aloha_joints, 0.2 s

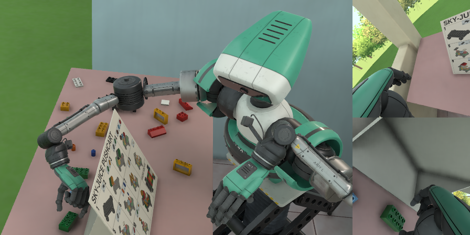R joints 92 37 -77 60 123 -78 -121, 644 -153 56, 37 29 -88, -61 79 0, 36, tips 15 12 124, 15 82 125, 6 44 75, -10 40 66, -21 39 60. L joints 119 81 -59 130 92 -98 48, 416 269 322, 0 0 -100, -100 0 0, 96, tips 15 12 123, 21 -106 124, 4 -106 125, -12 -107 122, -28 -104 102. Torso joints 140. Base. Camera 1135 985 1251, -49 -66 -57, -83 55 8
[2.078, 1.420, -1.032, 2.274, 1.613, -1.712, 0.840, 1.00, 0.015, 0.012, 0.123, 0.021, -0.106, 0.124, 0.004, -0.106, 0.125, -0.012, -0.107, 0.122, -0.028, -0.104, 0.102, 1.598, 0.654, -1.344, 1.043, 2.143, -1.359, -2.120, 0.38, 0.015, 0.012, 0.124, 0.015, 0.082, 0.125, 0.006, 0.044, 0.075, -0.010, 0.040, 0.066, -0.021, 0.039, 0.060, 0.140, 0.000, 0.000, 0.000]

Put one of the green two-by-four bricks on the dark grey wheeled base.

[2.078, 1.419, -1.032, 2.273, 1.612, -1.712, 0.841, 1.00, 0.015, 0.012, 0.123, 0.021, -0.106, 0.124, 0.004, -0.106, 0.125, -0.012, -0.107, 0.122, -0.028, -0.104, 0.102, 1.582, 0.646, -1.343, 1.022, 2.136, -1.352, -2.138, 0.31, 0.015, 0.016, 0.124, 0.015, 0.077, 0.125, 0.006, 0.043, 0.074, -0.010, 0.040, 0.066, -0.021, 0.039, 0.060, 0.140, 0.000, 0.000, 0.000]
